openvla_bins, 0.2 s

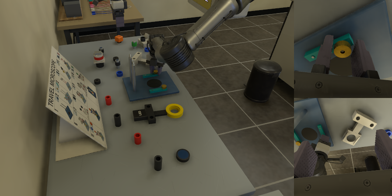R -145 -392 1103, 1 77 64, -27 -61 74, 94. L 50 -149 1200, 1 77 64, 92 25 -31, 32. Base. Camera 694, -1 -77 -64

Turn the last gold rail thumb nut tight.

128 128 128 128 128 128 255 128 128 128 126 66 77 86 128 128 128
